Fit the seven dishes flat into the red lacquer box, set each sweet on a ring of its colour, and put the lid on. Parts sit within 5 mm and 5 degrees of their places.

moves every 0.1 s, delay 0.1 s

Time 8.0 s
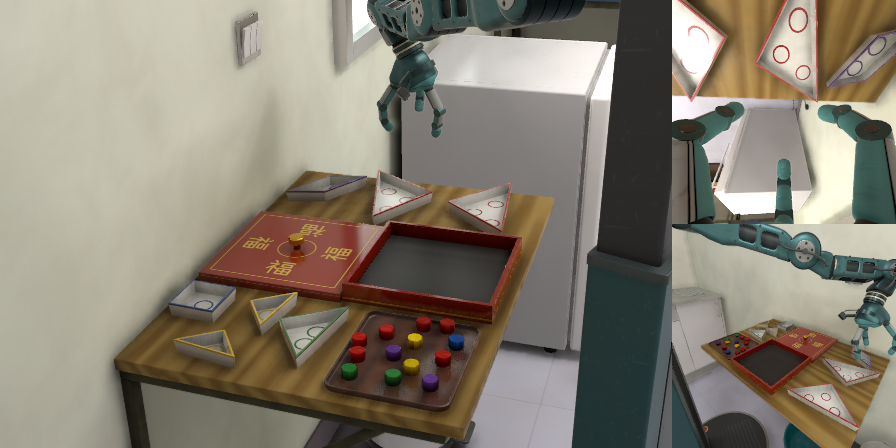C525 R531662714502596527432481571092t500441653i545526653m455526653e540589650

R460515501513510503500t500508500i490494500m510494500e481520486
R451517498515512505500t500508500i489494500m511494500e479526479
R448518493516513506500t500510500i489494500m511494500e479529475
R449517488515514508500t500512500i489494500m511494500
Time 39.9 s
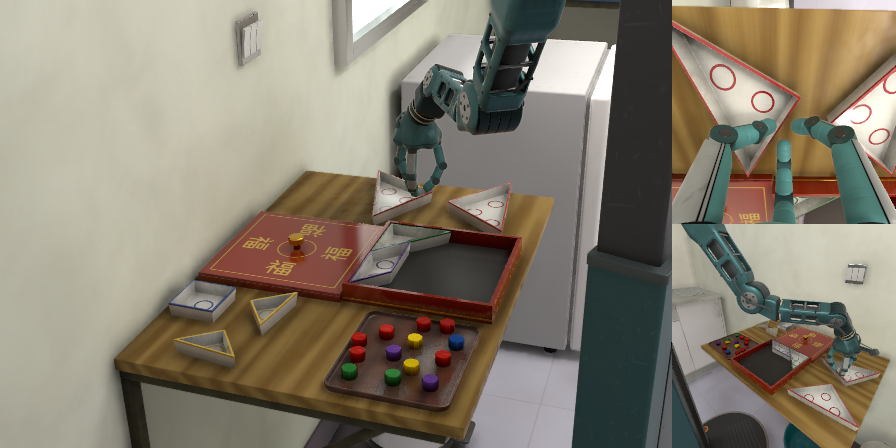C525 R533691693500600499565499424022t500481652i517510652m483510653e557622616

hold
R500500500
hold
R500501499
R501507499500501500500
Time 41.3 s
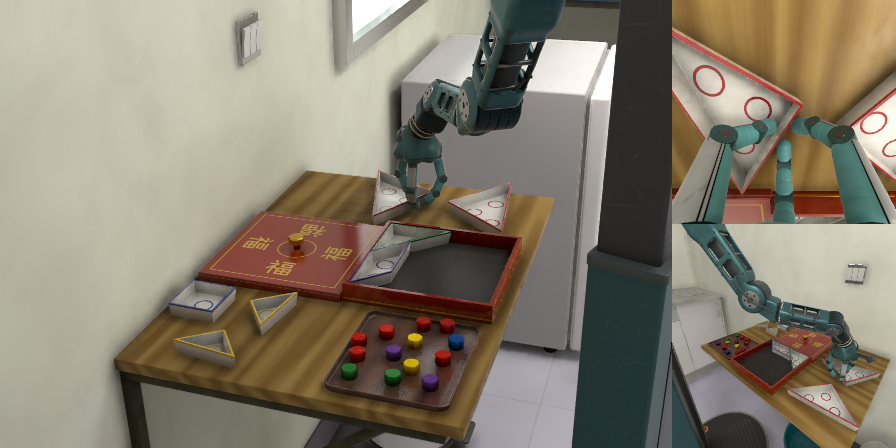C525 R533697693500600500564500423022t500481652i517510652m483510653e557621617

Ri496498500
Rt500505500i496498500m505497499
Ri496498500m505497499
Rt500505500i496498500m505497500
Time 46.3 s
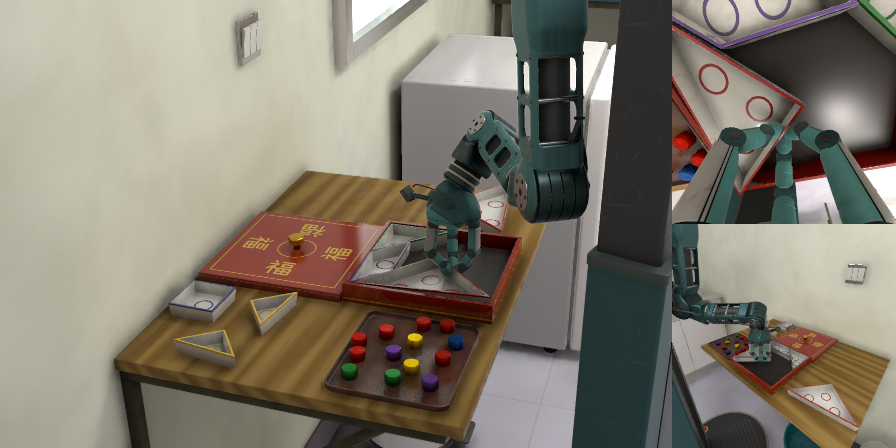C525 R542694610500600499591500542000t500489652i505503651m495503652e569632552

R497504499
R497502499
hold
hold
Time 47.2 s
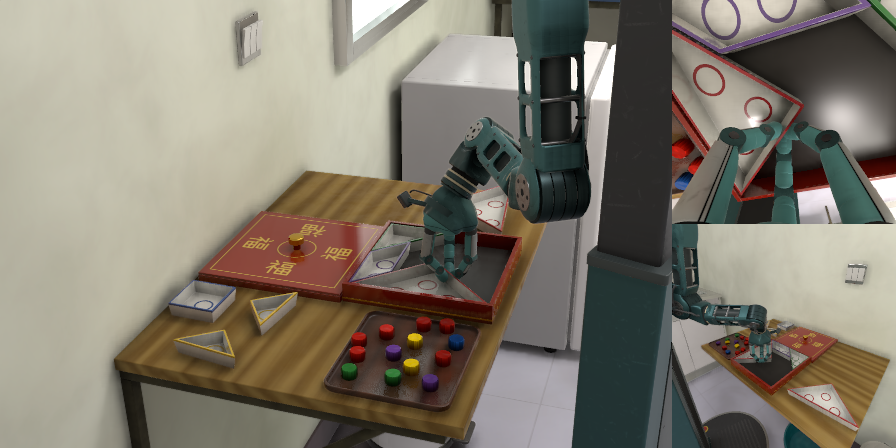C525 R540696610499600500591500542000t500489652i506503651m495503652e569632552

Rt500499500i501501500m499501500
Rt500499499i501501499m499501499
Rt500495500i505503500m495503500
R500500500t500494500i506504500m493504500
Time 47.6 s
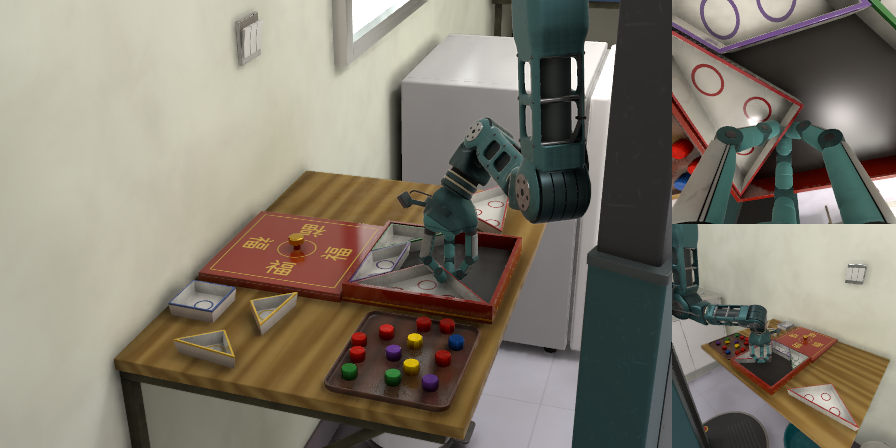C525 R540696610500600500591500542005t500486652i508505651m492504652e569632552

Rm493504500
Rt500499500i504502501
Rt500502500
hold
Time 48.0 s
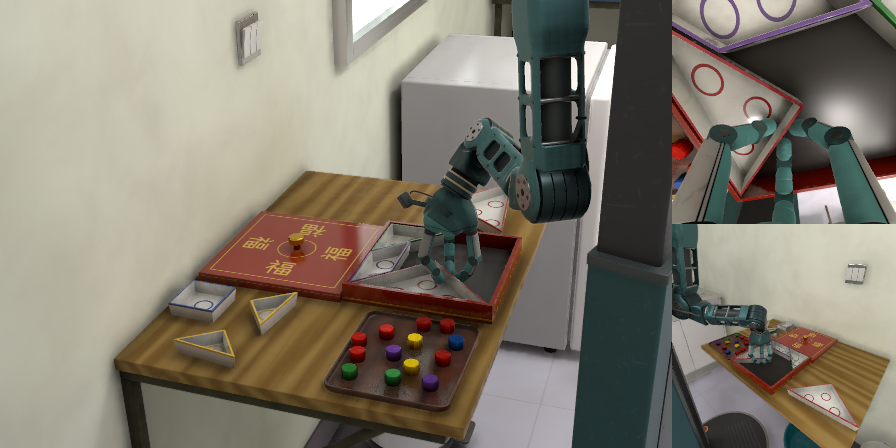C525 R540696609500600500591500542018t500481652i514508652m485509652e569632552

hold
hold
R500490500t500498500i503502500m498501500
R499480500
R494472499500497500500
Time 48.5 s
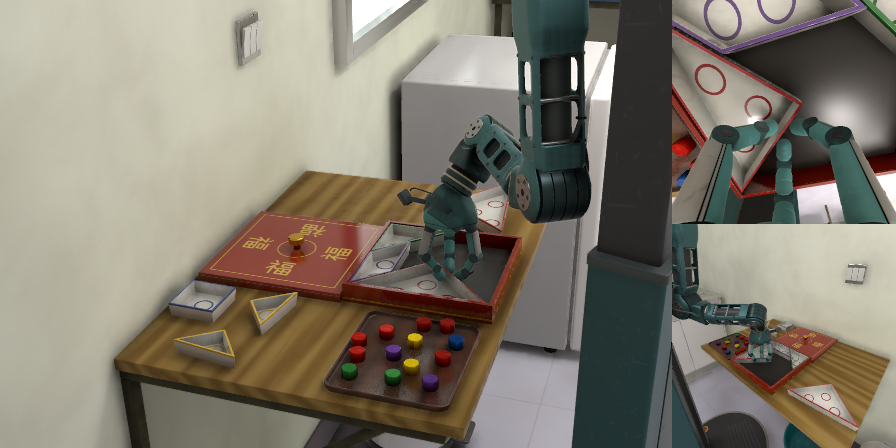C525 R540693610500600500591500542020t500482652i516509652m484509652e569632552

R487471497500493500500
R469480495500484499500
R452492493500476500500
R438499491500469500500
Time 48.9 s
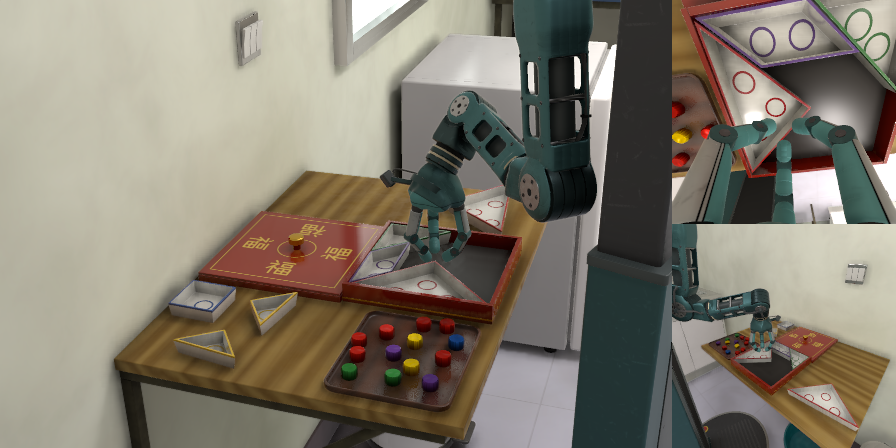C525 R531684608500600501583499556023t500481652i517510652m483510652e571633555

R433500490500466501500
R429500488500464502500
R429499488500464503500
R429499488501464504500
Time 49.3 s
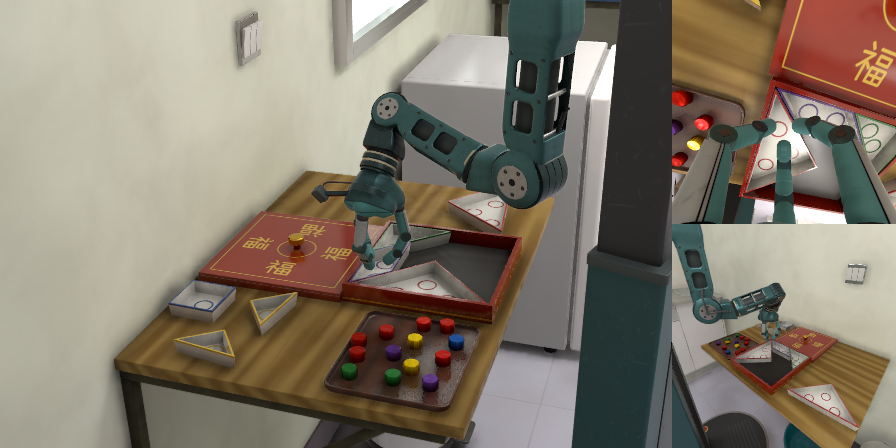C525 R504684603499600502548499588023t500480652i517510652m483510652e565634573

R430499488502464505500
R431499488503464506500
R434499489503466505500
R444504491501472501500
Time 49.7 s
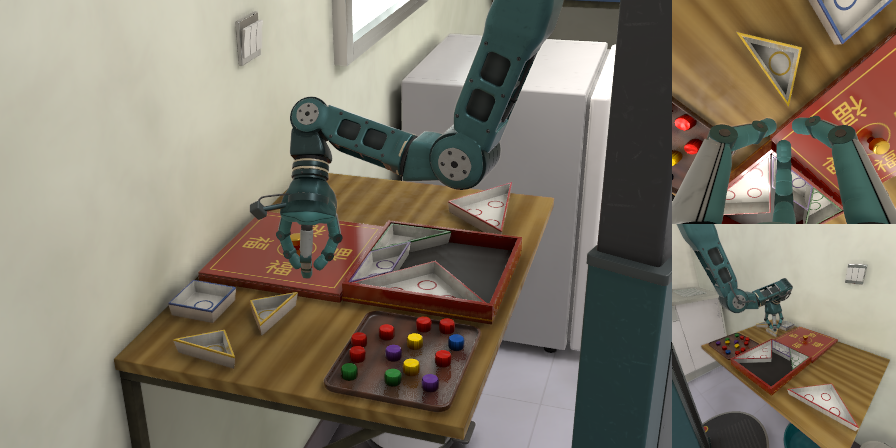C525 R476683598492600503499497600023t500480652i517510652m483510652e542631584

R457510494500479497500
R475517497499488494500
R490520499498495493500
R500515500498499495500
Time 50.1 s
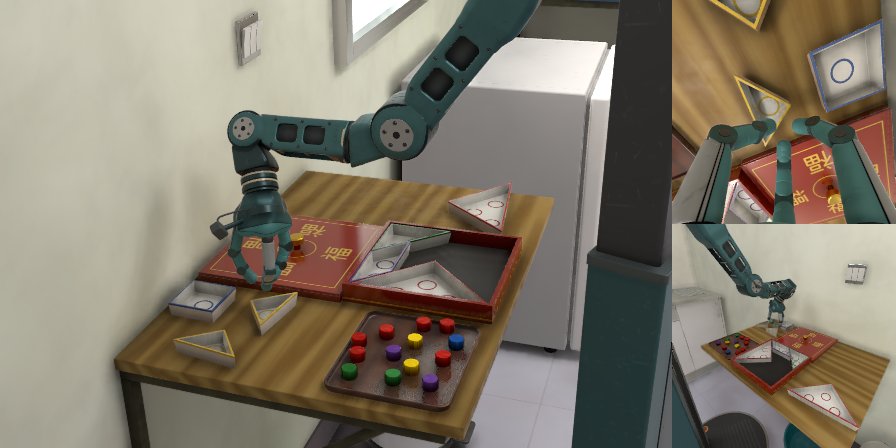C525 R460688596497600501473498596023t500480652i517510652m483510652e520620589

R502507500
R501503500500500500500
hold
hold
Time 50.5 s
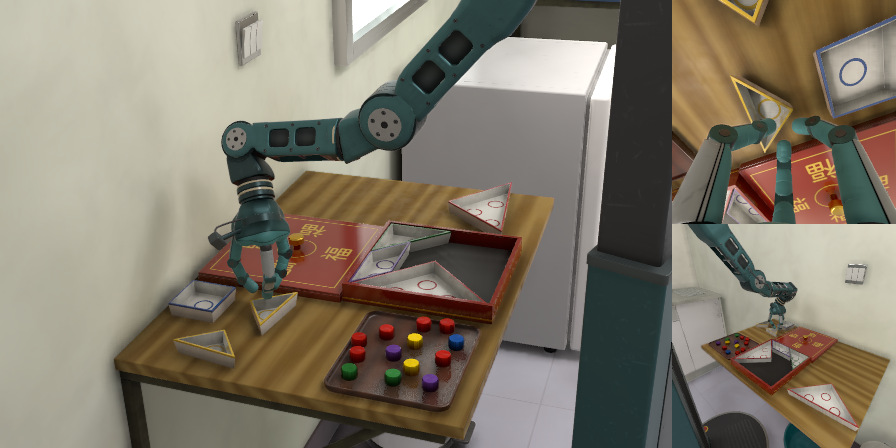C525 R460691596500600500473500596023t500480652i517510652m483510652e515616591

hold
R501506500
R502512500
R501514500
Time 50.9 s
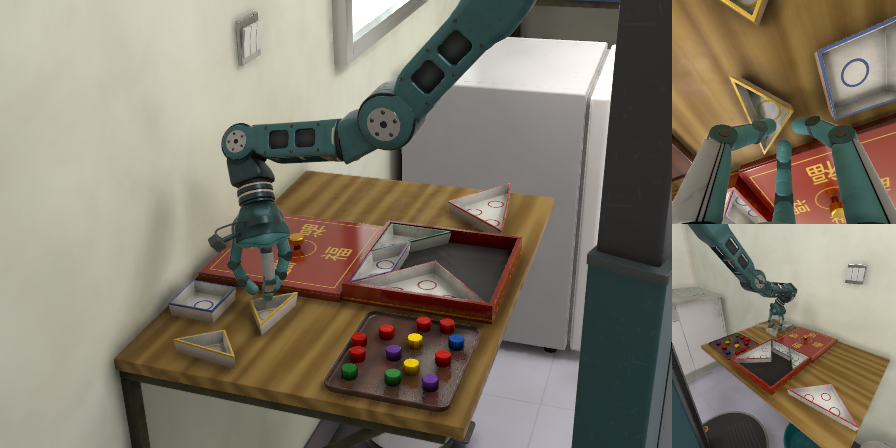C525 R461693596500600500472500596023t500480652i517510652m483510652e515616591

R500511500
R500506500
hold
hold
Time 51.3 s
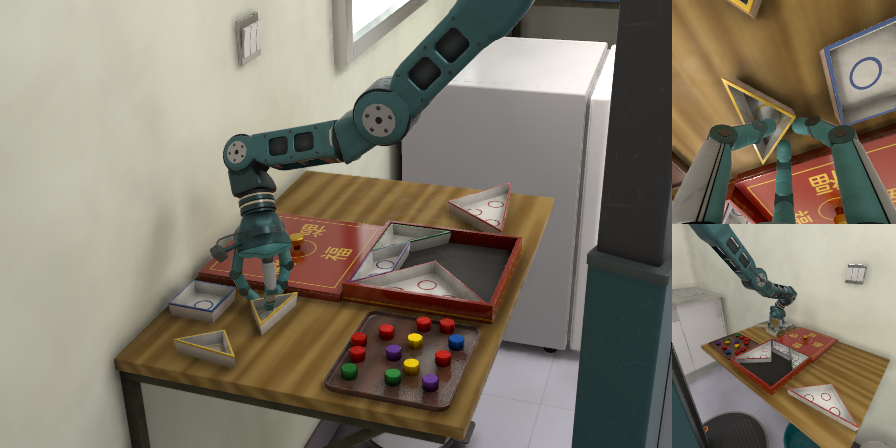C525 R461697596500600500473500596023t500480652i517510652m483510652e513614591

hold
Rt500504500i496498500m504498500
hold
Rt500504500i496498500
Rt500504500i496497500m504498500
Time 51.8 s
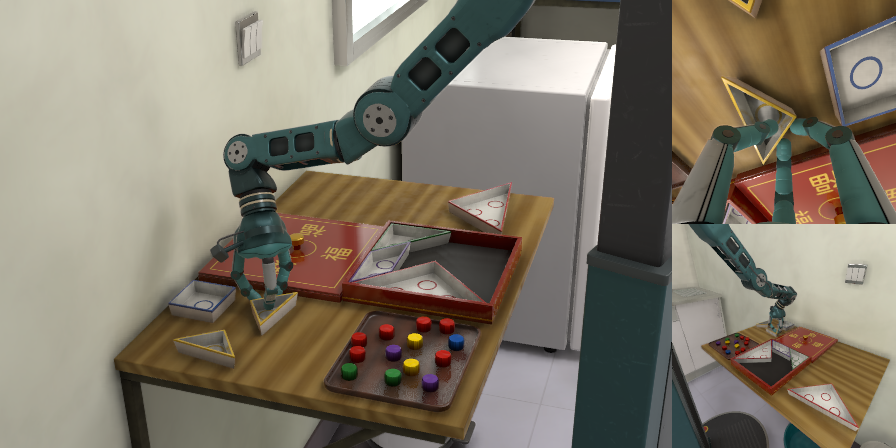C525 R461697596500600500473500596016t500484652i515508653m486508652e514615591

Rt500504500i496497500m504498500
Rt500504500i496497500m504498500
Rt500504500i495497500m504498500
Rt500499500i495497500m504497500
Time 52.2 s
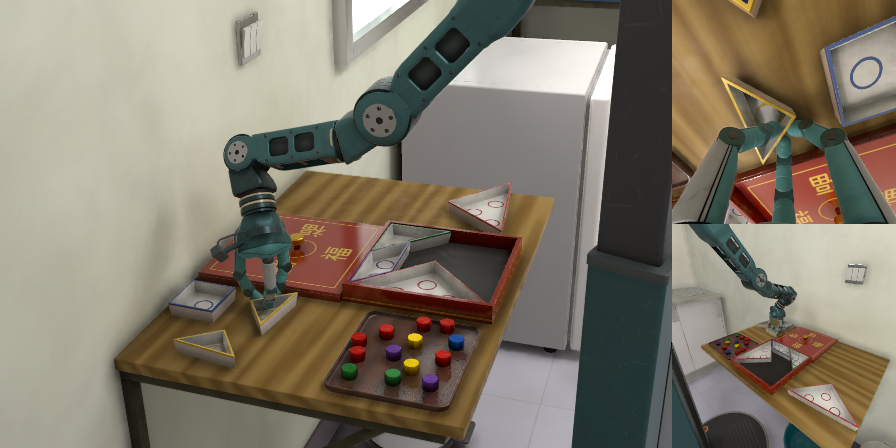C525 R461697596500600500473500596008t500488652i511506653m489506653e514615591

Ri495497500m505497500
Rm505497500
Rt500506497i493496495m506496496
Rt500518491i479488484m519489485
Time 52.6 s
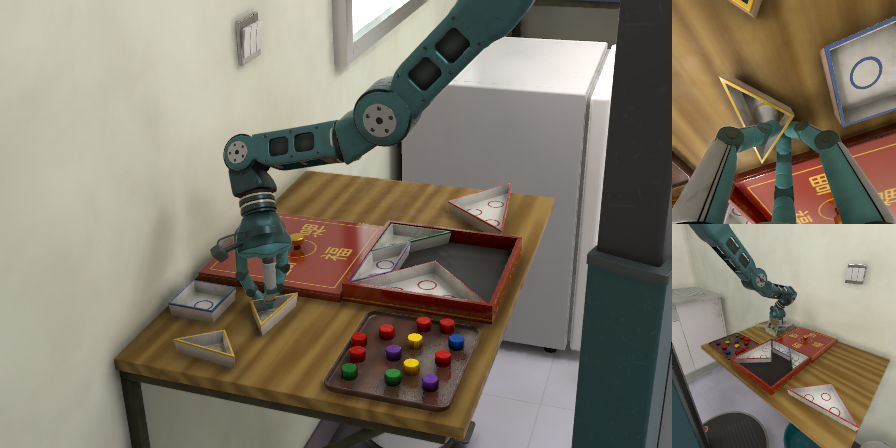C525 R461697596500600500473500596004t500486653i507504654m493504654e514615591

Rt500527484i469482472m530483472
Rt500528482i467481468m532481469
hold
hold
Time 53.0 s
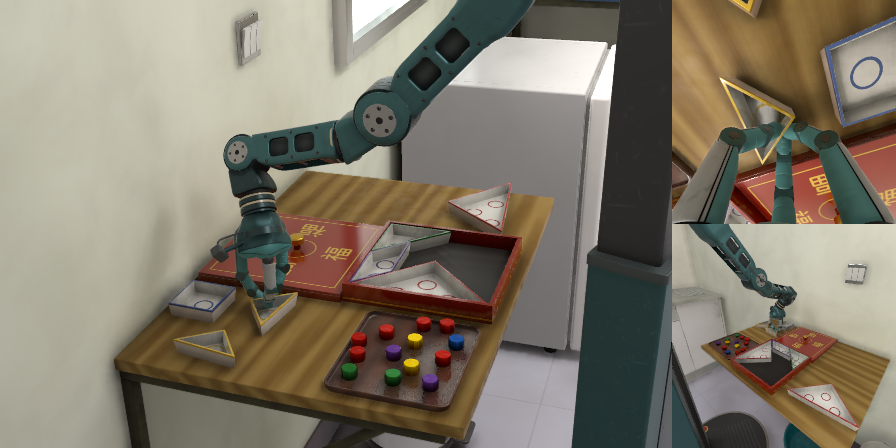C525 R461697596500600500473500596000t500489651i505503652m494503651e514615591

R500490500501500505500
R500480500502500510500
R503471500504499514500i468482469
R505464501504498516500
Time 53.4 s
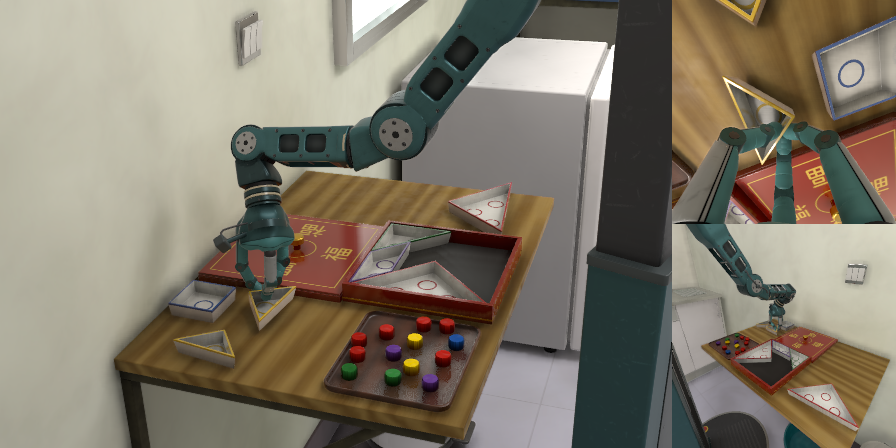C525 R460692596491600502473496596000t500489651i505503651m495503651e520620589

R513464504507495519500
R526472510512489522500
R542479515518482523500
R556481520526476520500
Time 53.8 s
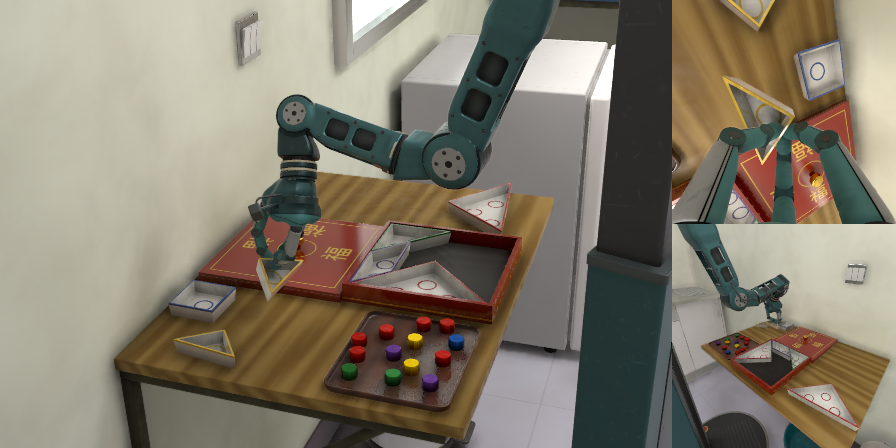C525 R467679599462592511466475591000t500489651i505503651m495503651e539630583

R564480524532473514500
R566481525535474504500
R565484526535476494500
R564489527534478484500
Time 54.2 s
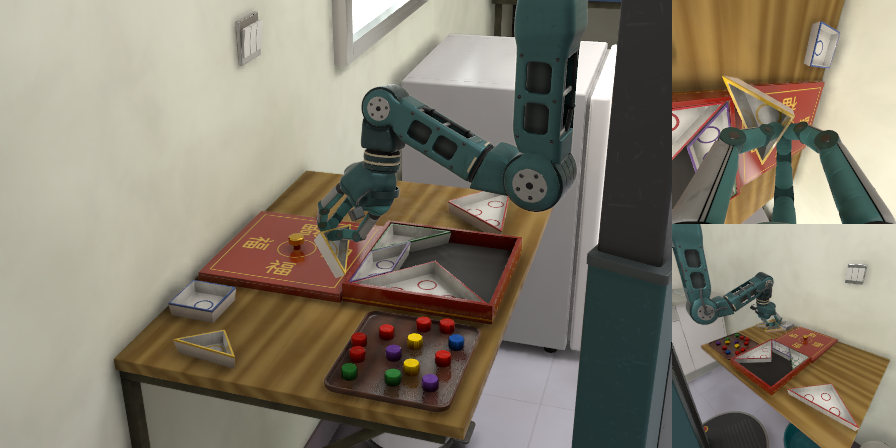C525 R492670609441575530445436554000t500489651i505503651m495503651e568634571

R564495527531478476500
R563503528525478468500
R562511528517478463500
R560518528507477460500
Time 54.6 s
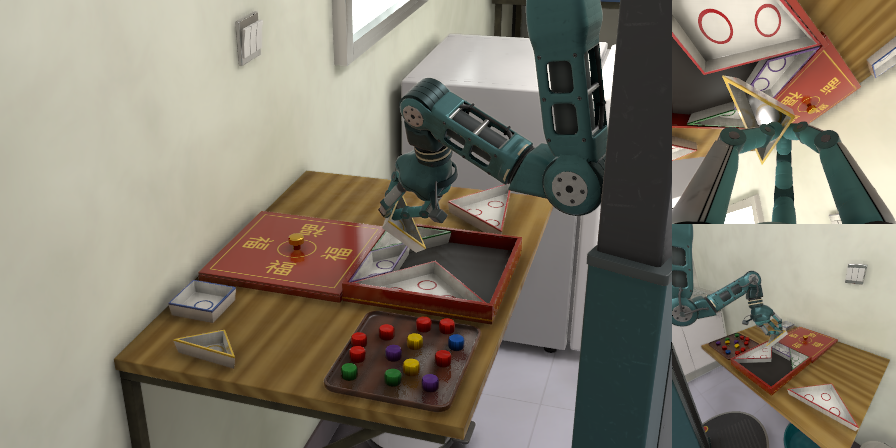C525 R519669620456579542414449507000t500489651i505503651m495503651e581632562

R557521528496475461500
R554521528487473465500
R549520525480475471500
R538518520477480480500
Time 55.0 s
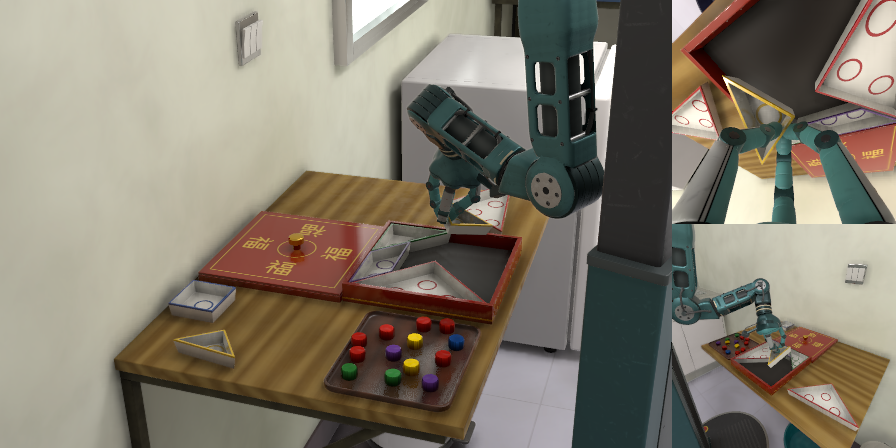C525 R543678631487596524404494473000t500489651i505503651m495503651e575633561

R524514514479487489500
R511509508488494495500
R503504503
R500501500
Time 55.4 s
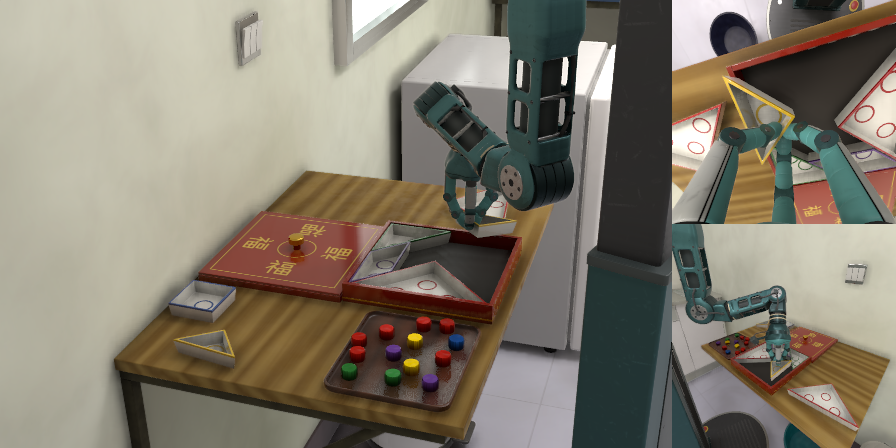C525 R552683635500600499409499459000t500489651i505503651m495503651e567634569

hold
hold
hold
R500509500
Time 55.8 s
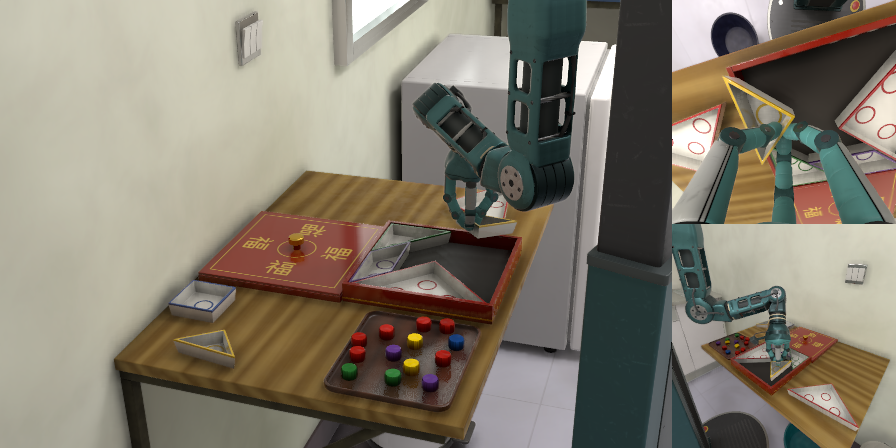C525 R552683634500600500409500459000t500489651i505503651m495503651e567634570

R500518500
R500523500500501500500
R500521500
R500516500
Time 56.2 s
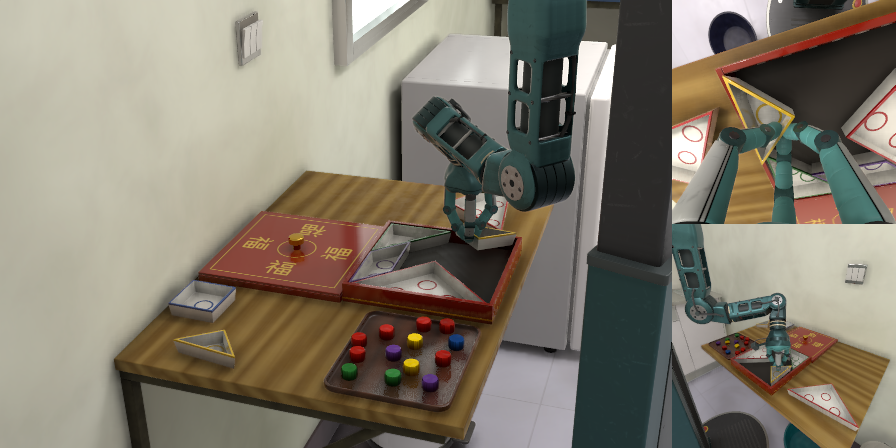C525 R552691635500600500409500460000t500489651i505503651m495503651e567634569

R501510501
R501505501
R501503501
hold
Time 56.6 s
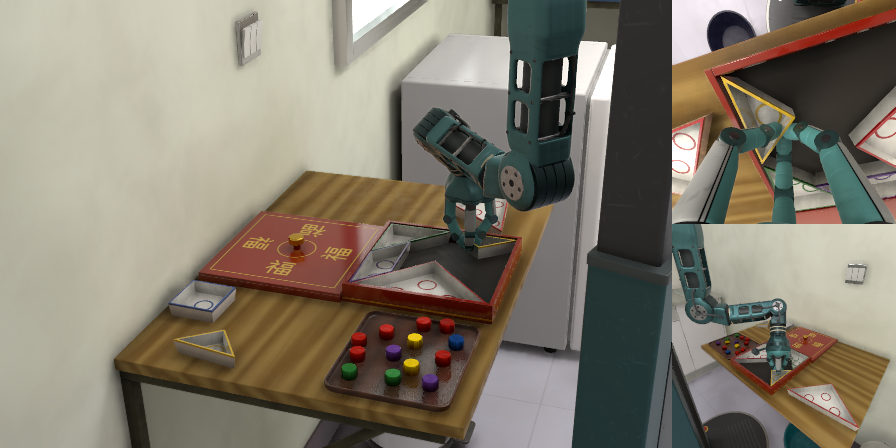C525 R552695635500600500408500460000t500489651i505503651m495503651e567634569

hold
R500500501
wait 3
Rt500514492i482490487m517490487
Rt500501500i499500500m501500500
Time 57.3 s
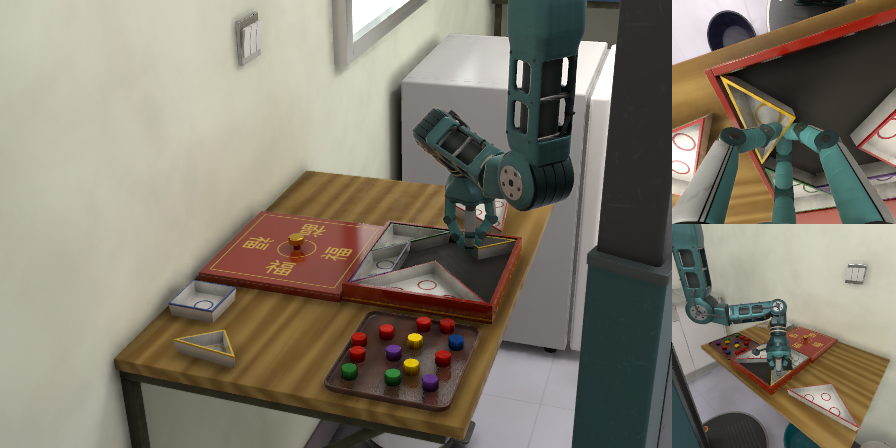C525 R552695635500600500408500460000t500489651i505503651m495503651e567634570

Rt500499500i501500500m499500500
Rt500499500i501501500m499501500
Rt500499499i501501499m499501499
Rt500498499i502501499m498501499
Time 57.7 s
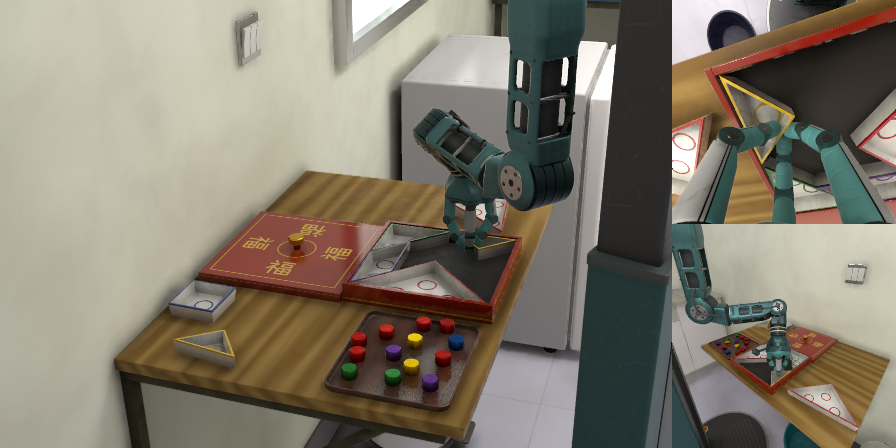C525 R552695635500600500408500460004t500486652i507504652m492504652e567634570

Rt500495500i507504500m493504500
Rt500494500i509505500m492505500
Rt500497501i506504501m494503501
Rt500501501
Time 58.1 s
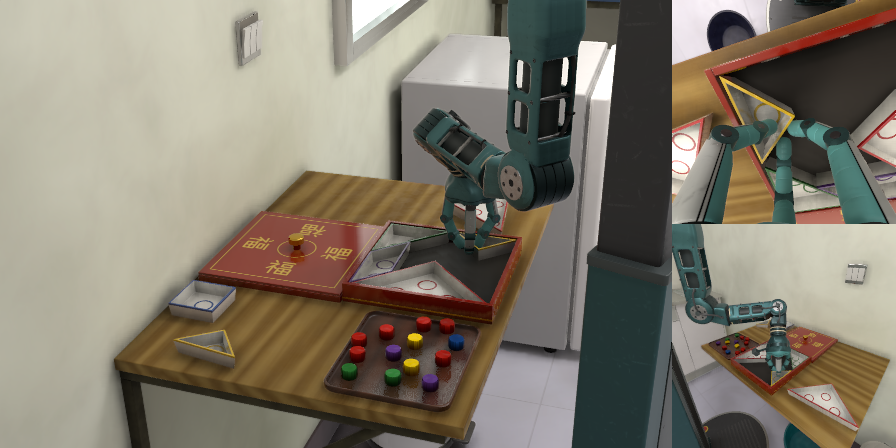C525 R552695635500600500408500460017t500481652i514508652m486508651e567634569

Rm500500501
hold
hold
hold
R500492500t500498500i501501500m498501500
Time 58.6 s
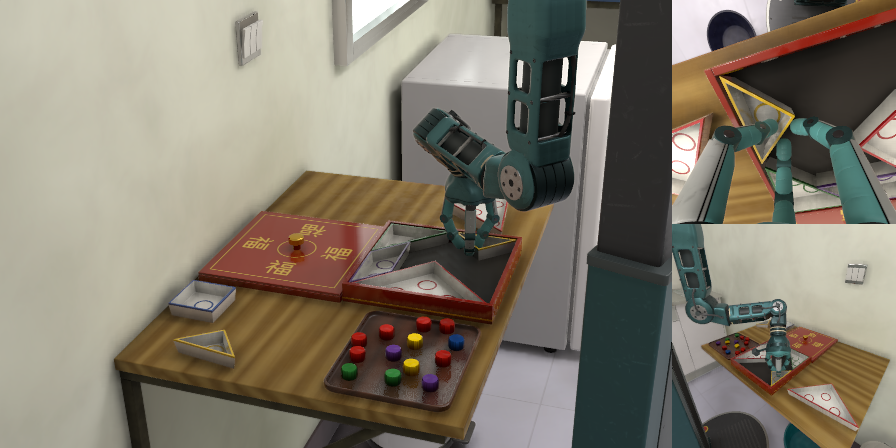C525 R552695635500600500408500460018t500483653i516509653m485509653e567634569

R500483501t500497500
R501475505500498500500
R502473512500496500500
R503480528500491500500
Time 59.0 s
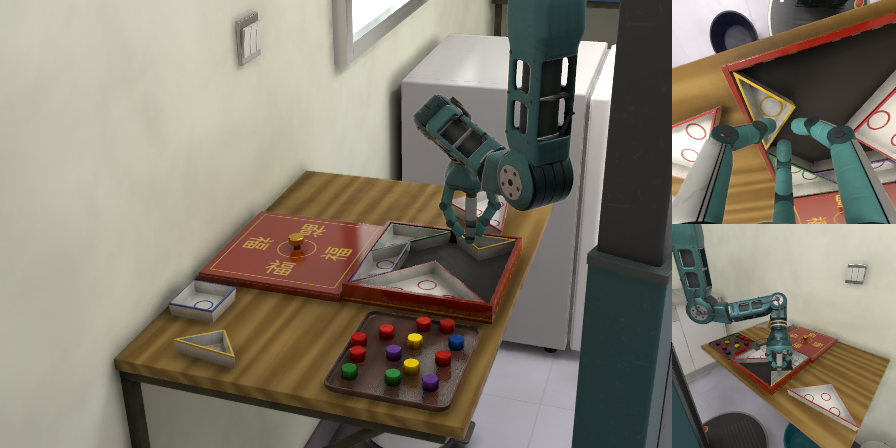C525 R552687636500600500409500458022t500480653i517510653m483510653e566634570

R505491543500486500500
R506498556500483500500
R507500563500481500500
R507500566500480499500
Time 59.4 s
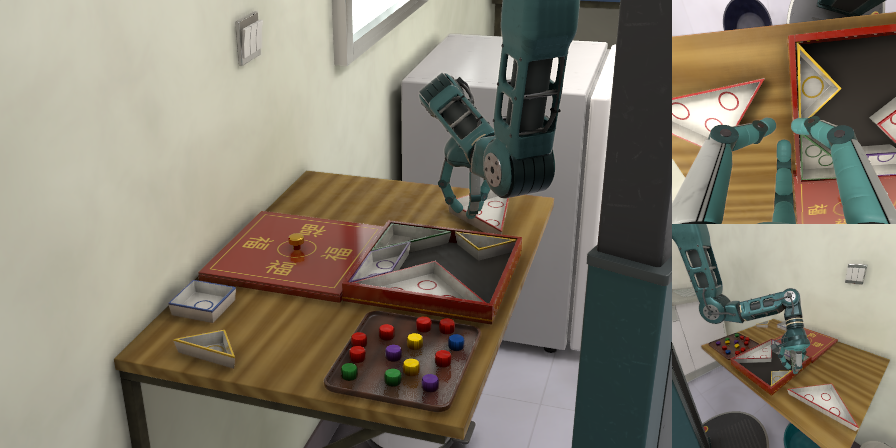C525 R554684655500600500419499441023t500480653i517510653m483510653e562634580

R508500565501479499500
R507500564501480500500
R507501561501481501500
R505505550501484500500
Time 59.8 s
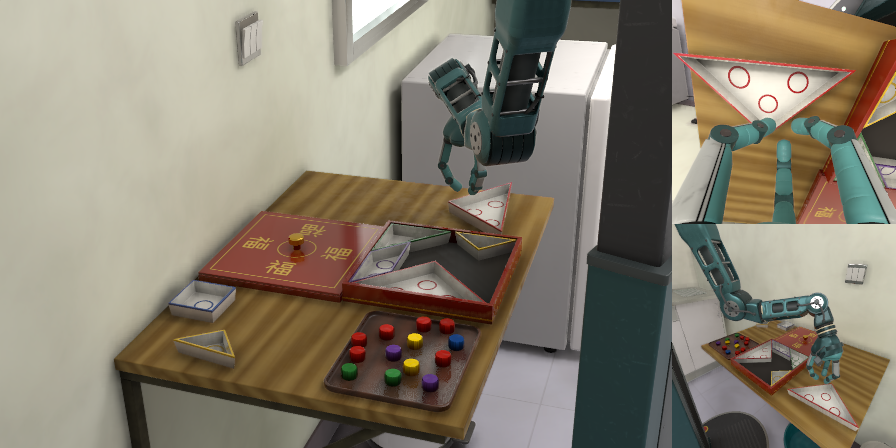C525 R557684681500600499439499421023t500480653i517510653m483510653e559629600

R504511536501488500500
R502516519
R500517506
R499513500501500500500
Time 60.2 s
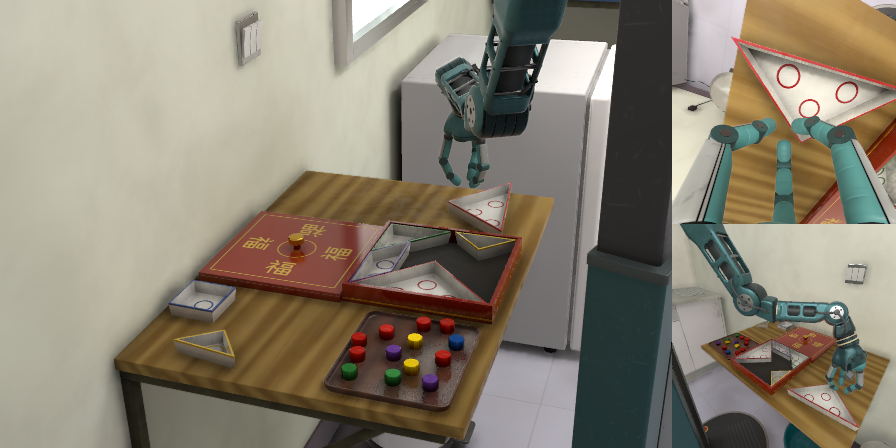C525 R559689695500600499451499413023t500480653i517510653m483510653e559623614

R499507500
hold
hold
hold
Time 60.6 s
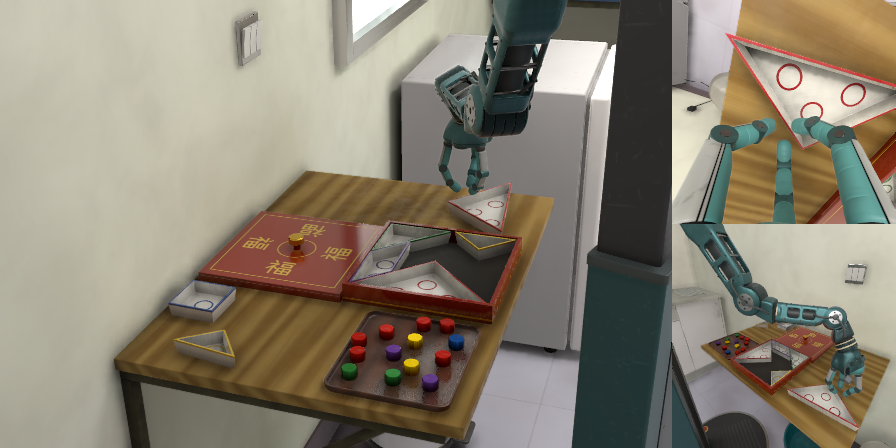C525 R559691695500600500451500413023t500480653i517510653m483510653e559623615

R500509499
R500516499500499500500
R500517499
R500511500
